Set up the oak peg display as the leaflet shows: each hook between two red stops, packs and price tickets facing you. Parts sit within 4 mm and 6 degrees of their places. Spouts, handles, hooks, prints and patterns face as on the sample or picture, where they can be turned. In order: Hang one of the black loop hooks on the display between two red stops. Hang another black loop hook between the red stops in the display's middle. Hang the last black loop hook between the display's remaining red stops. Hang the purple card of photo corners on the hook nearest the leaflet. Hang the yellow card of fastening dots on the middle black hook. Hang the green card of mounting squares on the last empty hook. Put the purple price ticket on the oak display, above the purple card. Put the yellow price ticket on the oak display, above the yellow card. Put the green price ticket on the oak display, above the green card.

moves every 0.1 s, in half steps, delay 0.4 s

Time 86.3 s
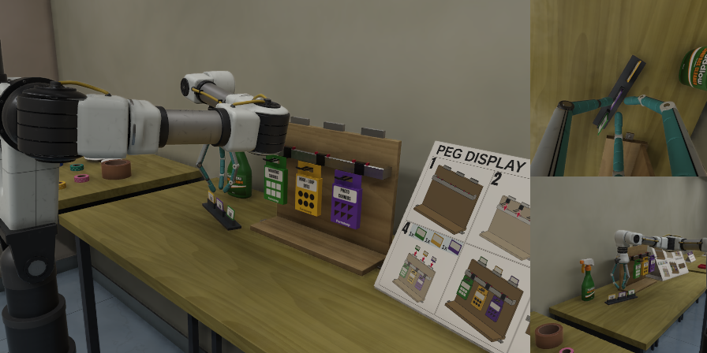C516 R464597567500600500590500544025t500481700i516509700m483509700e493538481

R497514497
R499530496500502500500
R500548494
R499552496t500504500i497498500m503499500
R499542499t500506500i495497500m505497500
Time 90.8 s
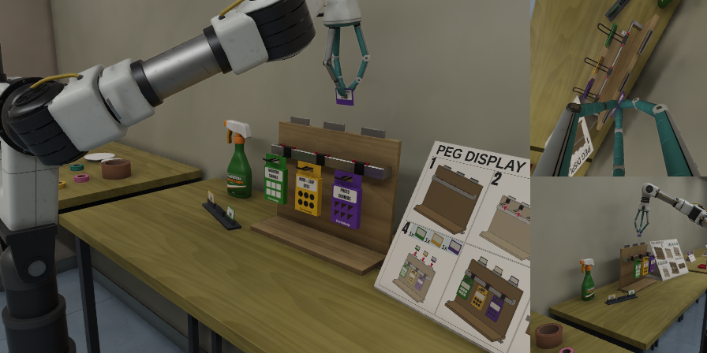C516 R546522517509599508574488566001t500493700i505504700m494504700e497487439

R510536493
R500526497497498503500
hold
hold
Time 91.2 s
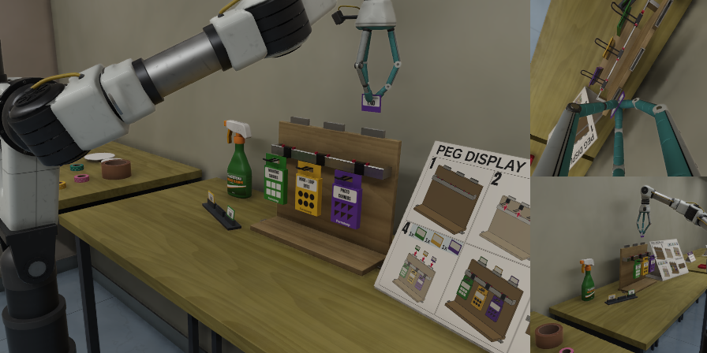C516 R557527510502600502572497569001t500493700i505504700m494504700e497489446

hold
hold
hold
hold
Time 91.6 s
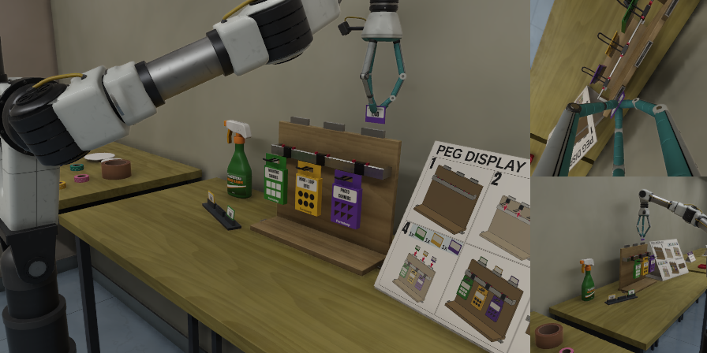C516 R558531509500600500571500570001t500493700i505504700m494504700e498491446

hold
hold
R496496499
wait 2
R494502500500500503500
R494508500500500506500
R494514500
R494518500
R494518500
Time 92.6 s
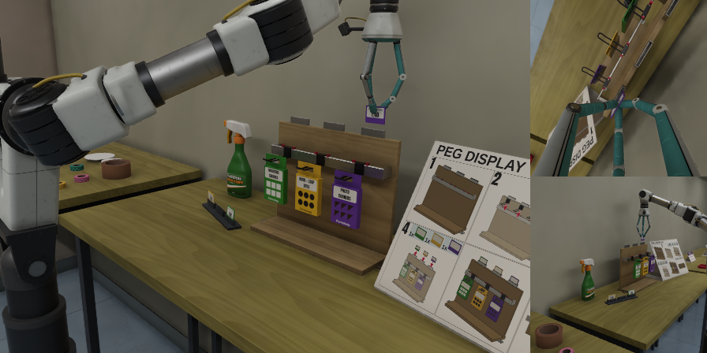C516 R558531509500600500571500570001t500493700i505504700m494504700e498491446

R494518500
R494512500
hold
hold
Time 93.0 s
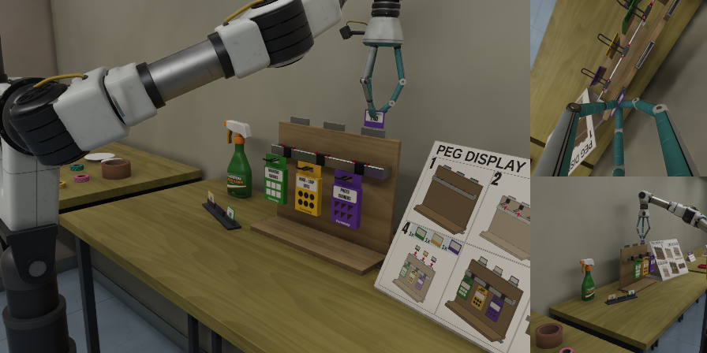C516 R558534509498600500571502570001t500493700i505504700m494504700e499492446

R496498499
hold
hold
hold
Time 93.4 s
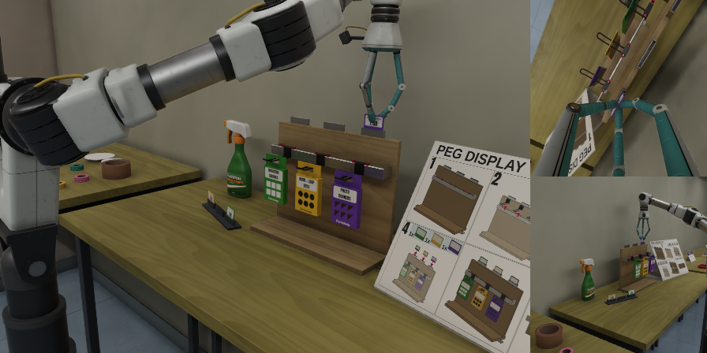C516 R558536509498600500571502570001t500493700i505504700m494504700e499493445

R496504501
R496510501t500504499i498497499m502497499
Rt500501500i499499500m501499500
Rt500499500i501500500m499500500
Rt500499500i501501500m499501500
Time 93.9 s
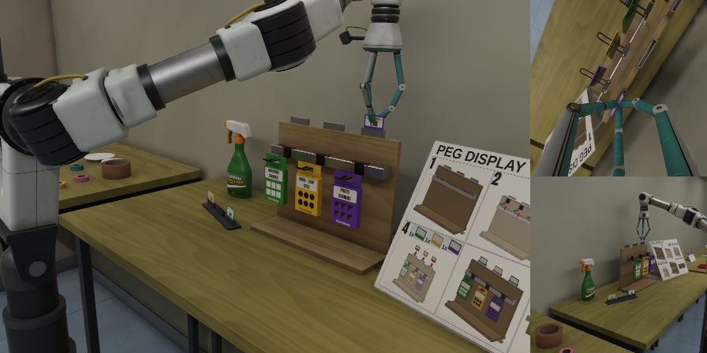C516 R558536509498600500571502570001t500493700i505504700m494504700e499493445

Rt500498500i502501500m498501500
Rt500498500i503501500m497501500
Rt500495500i506503500m495503500
Rt500493500i507503500m494503500
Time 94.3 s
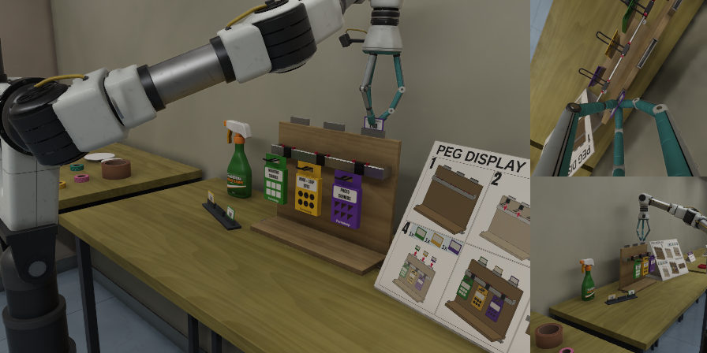C516 R558538509498600500571502570003t500491700i506504700m494504700e500494445

hold
Rm497501500
hold
hold
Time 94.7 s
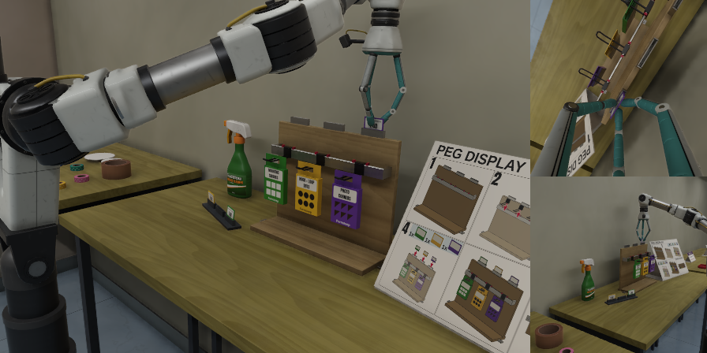C516 R558538509498600500571502570015t500486700i512507700m489507700e500494445

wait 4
R494474500t500498500i502501500m498501500
R490452504
R469432519504502496500e484464515
R442428540506506492500
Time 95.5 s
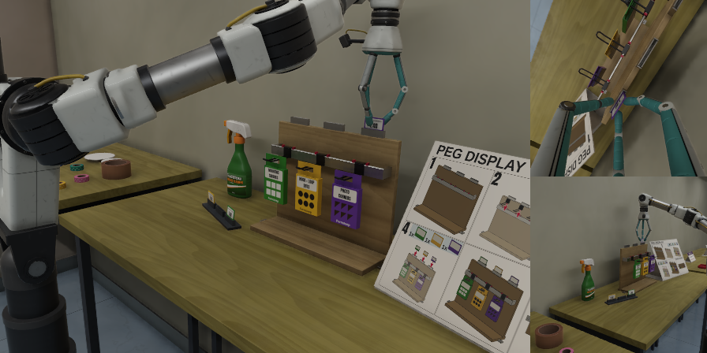C516 R558538509498600500571502570021t500483700i514508700m486508700e500494445

R412444559507508490500
R393470571509508492500
R383498575509508494500
R380516575509508497500e502498484
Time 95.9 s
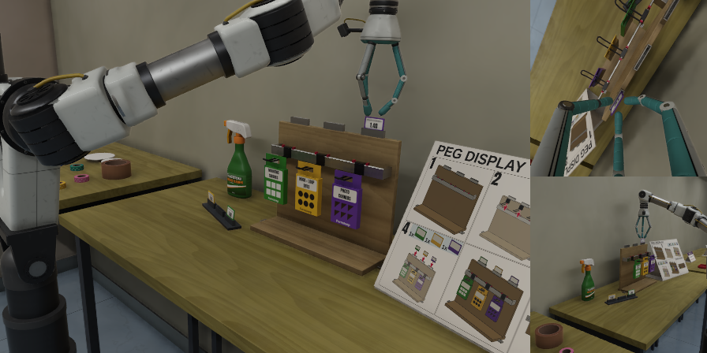C516 R556531511498600501572500570025t500481700i516509700m484509700e498491447

R378528572507508499500e502500490
R379536568506508500500e501502499
R379546565504508501500e503506509
R382554562503508503500e503510514
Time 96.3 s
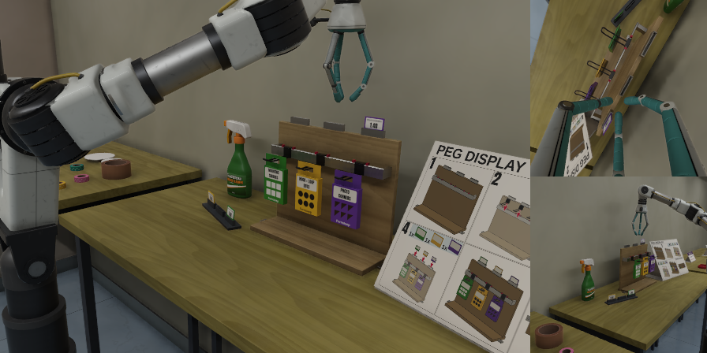C516 R540526523504600505575493566025t500481700i516509700m484509700e497487443

R383560561501508504500e503512523
R385564560501508504500e501512530
R389570558500508506500e500514537
R392574558500508506500e500518542
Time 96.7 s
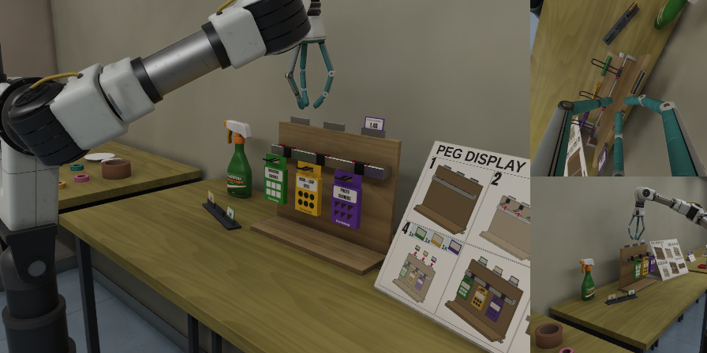C516 R520533535505600508578491562025t500481700i516509700m484509700e497487443

R395576558499508507500e498520549
R398578558499508507500e495520558
R400582561499508507500e492522564
R405584563497508506500
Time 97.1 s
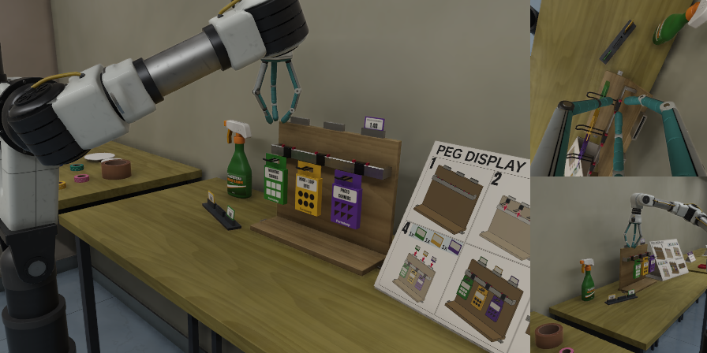C516 R499546546503600508581493558025t500481700i516509700m484509700e496488450

R407586566497508506500
R410588568496508504500
R414590573496508504500
R420590576496508501500e467538594
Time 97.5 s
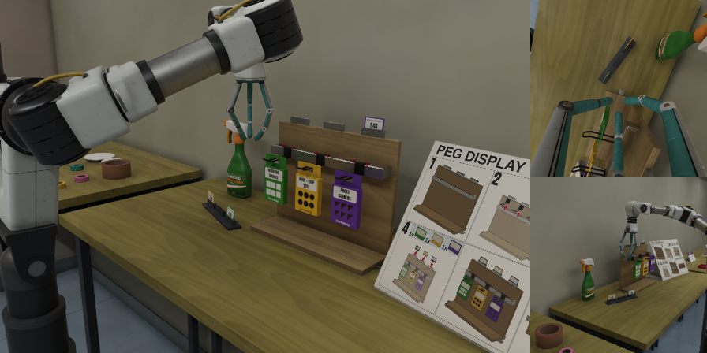C516 R484558555500600506584497554025t500481700i516509700m484509700e495490458

R426590576497508500500e462540593
R433588574497508500500e458540589
R444584566497508497500e460546582
R456578558497508497500e463548570
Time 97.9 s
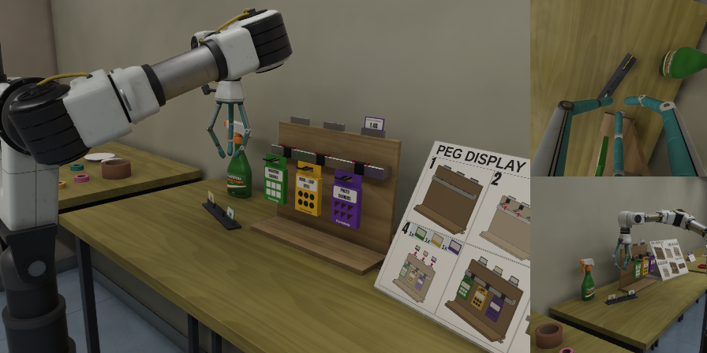C516 R468575568498600503587501550025t500481700i516509700m484509700e490497477

R468570542497506497500e471542551
R478560529500504497500
R487546515500504497500
R493534507
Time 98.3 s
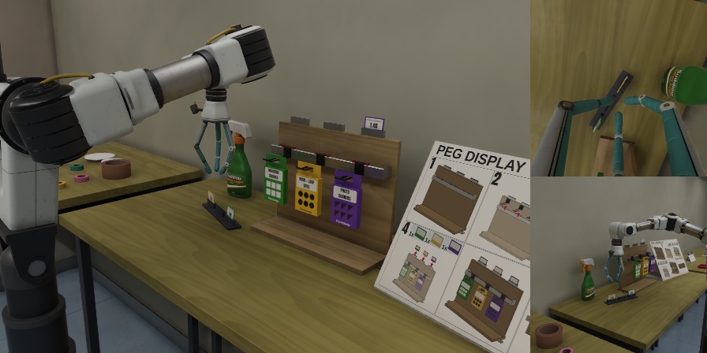C516 R459590580498600500589501545025t500481700i516509700m484509700e483504491

R496520501
hold
hold
hold
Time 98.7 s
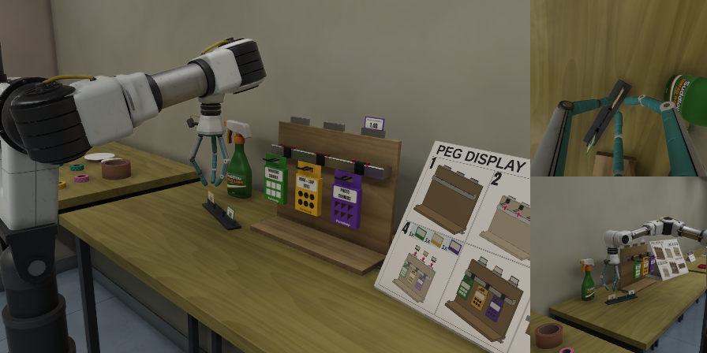C516 R457598583500600500590500543025t500481700i516509700m484509700e480508496

hold
hold
R499498501
hold
R499498501
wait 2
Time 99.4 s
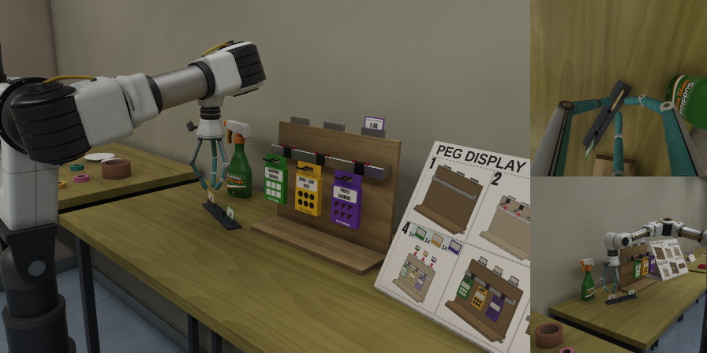C516 R457600583500600500590500543025t500481700i516509700m484509700e480510496

R497510500
R497522500
R497532500
R497534500t500505500i496498500m503498500
R496530499t500507500i494497500m505497500
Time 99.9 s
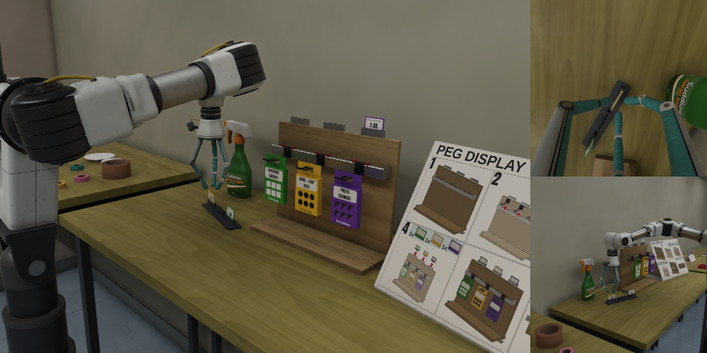C516 R457600584500600500590500543025t500481700i516509700m484509700e480510496

R496520499t500507500
Rt500507499i494497499m505497499
R497502500t500507500i495497500m505497500
Rt500506500i495497500
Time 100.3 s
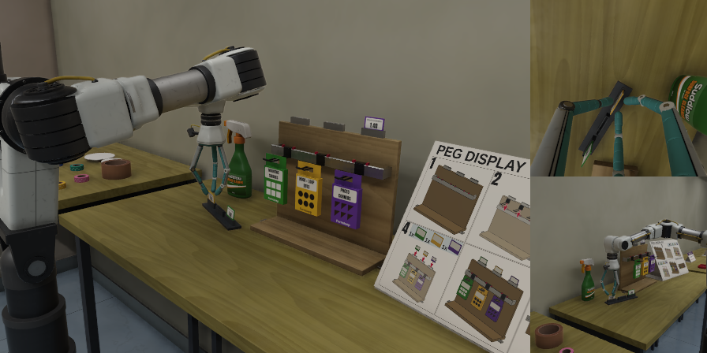C516 R457606584500600500590500543018t500485700i513508700m486508700e481513497

Rt500501500i496497500m504498500
Ri499499499m505497499
Rt500506498i495496498m505497498
Rt500509497i495496497
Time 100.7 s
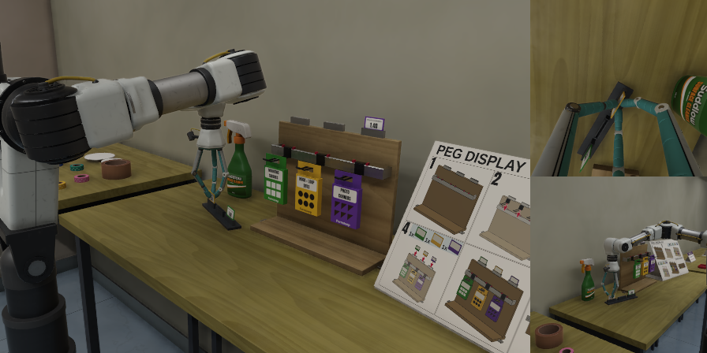C516 R457608583500600500590500543005t500493700i507505700m491505700e481514497

hold
R497486500t500506498i495495498m502496498
R497464500i496495498m503495498e496480501
R501432496500498500500e500462489
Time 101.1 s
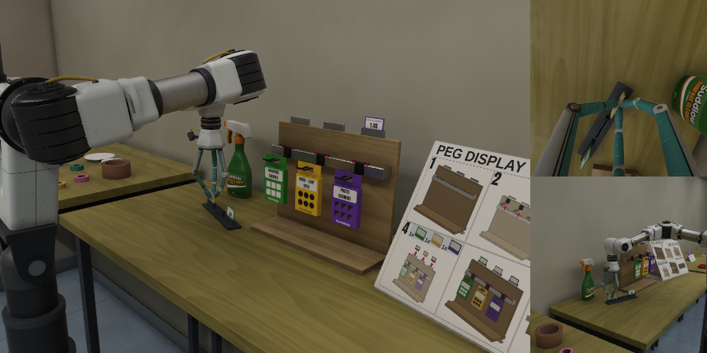C516 R457608583500600500590500543002t500493700i506504700m494505700e481514497

R511402486500496497500e504448479
R526386472500492497500e515442463
R541378462500490497500e522440448
R551380452501490499500e526442441
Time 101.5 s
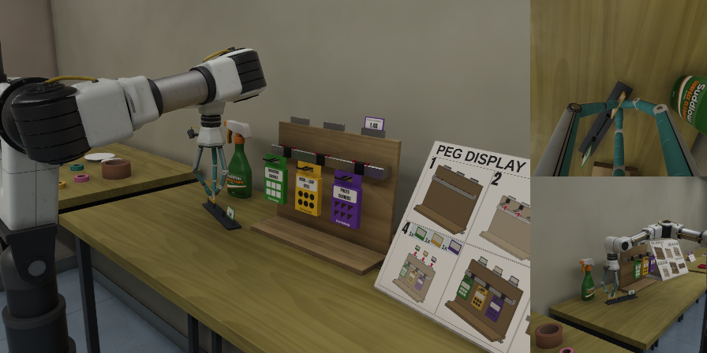C516 R457603583500600500590500543001t500494700i505505700m494505699e481511496

R560384447500490500500e527448437
R567388443499490499500e526452432
R571392441500490497500e526460432
R577396441500490497500t500506498i497494498m502495499e523464432
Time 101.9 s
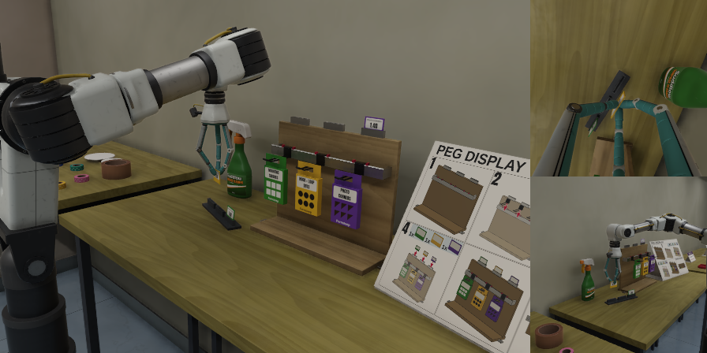C516 R463584578501600501588498547001t500494700i505505700m494505699e484501488

R578400440501490499500e522468434
R581402440501488499500e519470434
R584404440500488497500e516474437
R588408439499488499500e513478442
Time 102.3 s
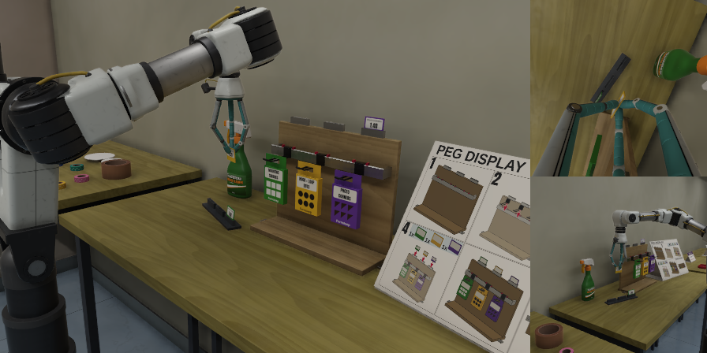C516 R474568569502600501585498552001t500494700i505505700m494504699e488495479

R591410439499490499500
R594416439500490500500
R595418437500490500500
R598424437499490499500
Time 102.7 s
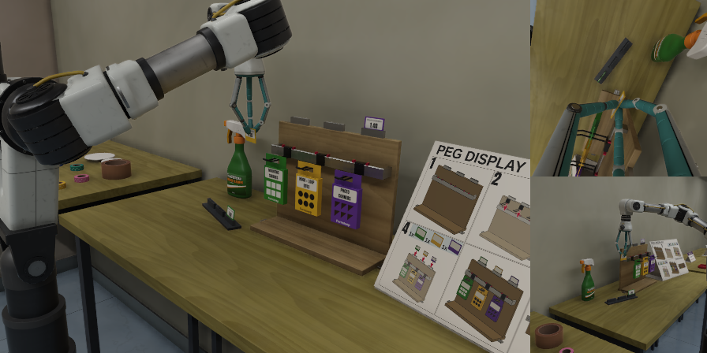C516 R488551559503600503582496557001t500493700i506504700m494504699e491489467

R602430436497490500500e502490473
R604438437497490500500e500492480
R605448436497490500500e500492486
R601464440497492500500e494488491
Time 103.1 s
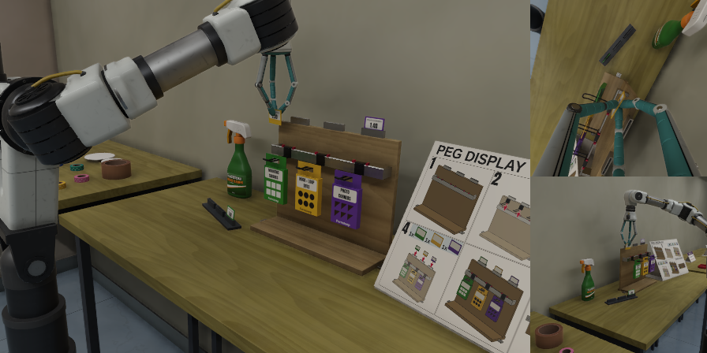C516 R507536547502600503578496563001t500493700i506504699m494504699e493486457

R594480444497494500500e496490496
R578496454497494500500
R563512464497494500500
R543522475497496500500
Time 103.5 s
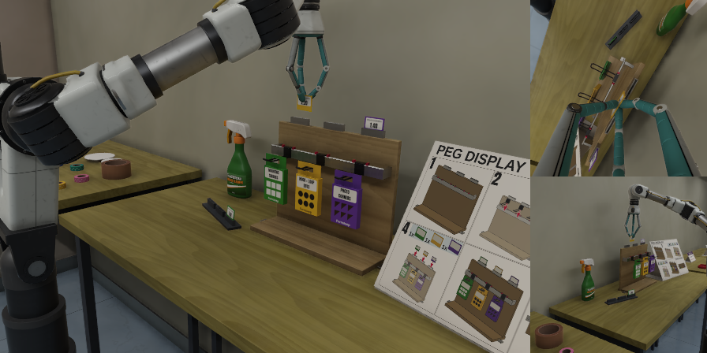C516 R523528538501600502574498567001t500493700i506504699m494504699e493485454

R524526485
R507520493
R500512497
R497504500500500500500
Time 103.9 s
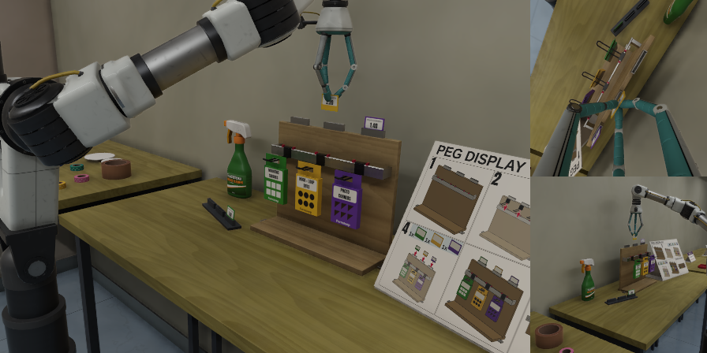C516 R538529530500600501572500570001t500493700i506504699m494504699e494485453

hold
hold
hold
hold
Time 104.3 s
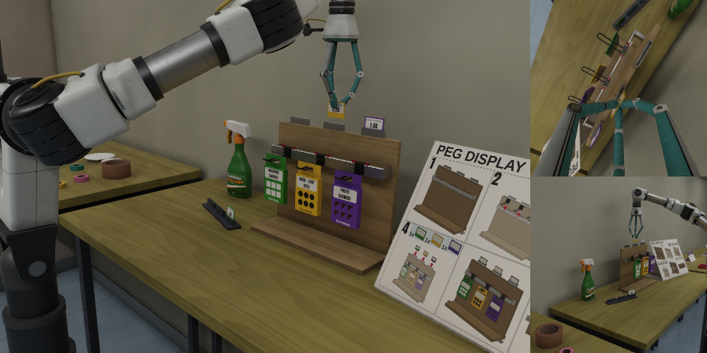C516 R539531529500600500572500570001t500493700i506504699m494504699e495486453

hold
hold
R493496501
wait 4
R494502500496500501500
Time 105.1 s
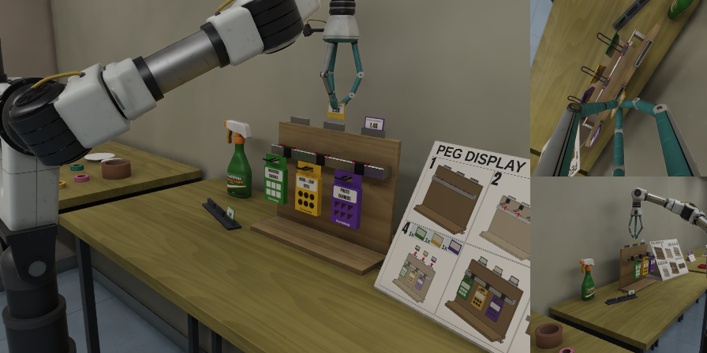C516 R539532529500600500572500570001t500493700i506504699m494504699e495486453

R494508500494498503500
R494514500
R494518500
R496518499
R496518499
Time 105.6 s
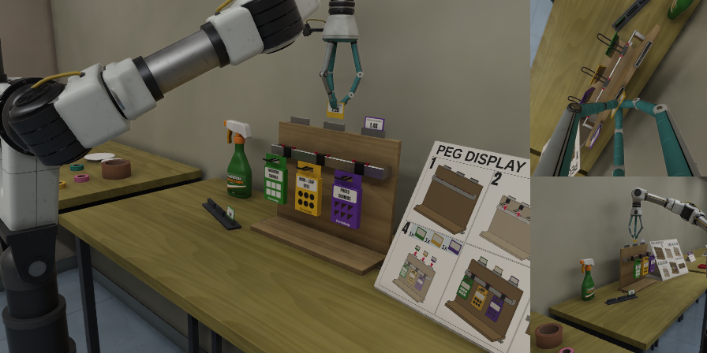C516 R539532529500600499572501570001t500493700i506504699m494504699e495487454

hold
R497506500
hold
hold
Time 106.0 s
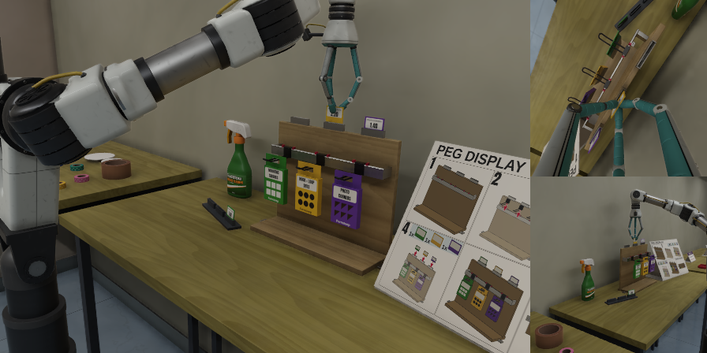C516 R539535529499600498571503570001t500493700i506504699m494504699e495488453

hold
R494504500i497496499m501496499
R494508500t500504499i498497499m500498499
R494508500t500501500i499499500m500499500
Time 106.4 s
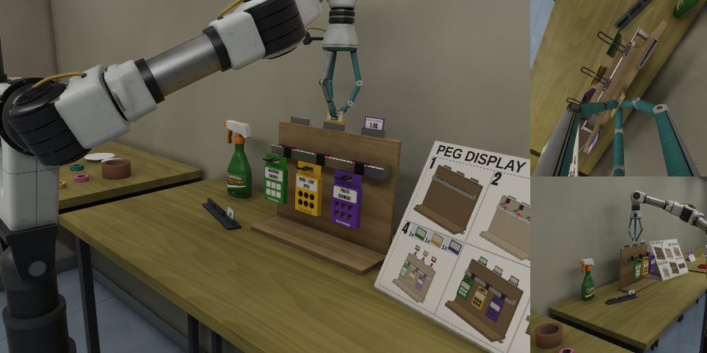C516 R539536529499600498571503570001t500493700i506504699m494504699e496489453

Rt500499500i501500500m499500500
Rt500499500m499500500
Rt500498500i502501500m498501500
Rt500498500i503501500m497501500
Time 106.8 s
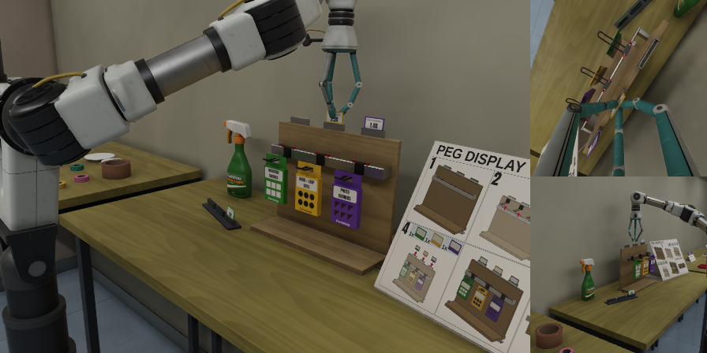C516 R539537529499600498571503570002t500493700i506504700m493504699e496489453

Rt500494499i506503500m495503500
Rt500493499i507503500m494503500
hold
hold
